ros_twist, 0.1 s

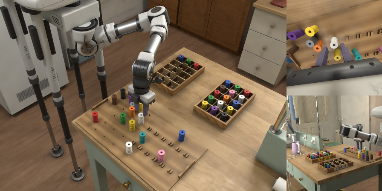R 650 -48 986, 0 -1 -100, 100 1 0, 38. Base. Camera 1236 -663 1874, -50 53 -69, 73 69 1

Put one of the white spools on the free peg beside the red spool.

twist: {linear: {x: 0.002, y: 0.005, z: -0.077}, angular: {x: 0.03, y: -0.03, z: 0.04}}
gripper: {position: 0.038}
cmd_vel: {linear: {x: 0.000, y: 0.000}, angular: {z: 0.00}}
